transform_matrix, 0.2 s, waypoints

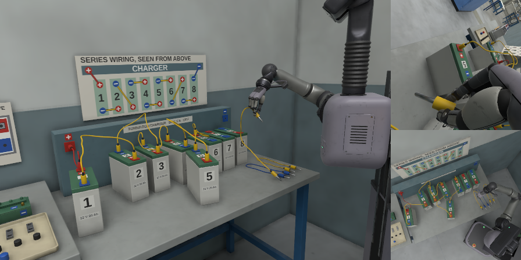R 362 -281 298, 10 -3 -99, 43 90 1, 5, tips 12 26 105, 13 49 106, 6 38 52, -8 36 47. Base. Camera 244 927 503, 31 -92 -22, -95 -31 -4
matrix: -0.895 0.435 0.097 0.362 0.434 0.900 -0.034 -0.281 -0.102 0.012 -0.995 0.298; gripper: 0.005; thumb: 0.012 0.026 0.105; index: 0.013 0.049 0.106; middle: 0.006 0.038 0.052; ring: -0.008 0.036 0.047
base: 0.000 0.000 0.000

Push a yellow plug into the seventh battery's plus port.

matrix: -0.836 0.434 0.335 0.386 0.401 0.901 -0.166 -0.292 -0.374 -0.005 -0.928 0.367; gripper: 0.000; thumb: 0.013 0.040 0.101; index: 0.015 0.035 0.101; ring: -0.008 0.037 0.047
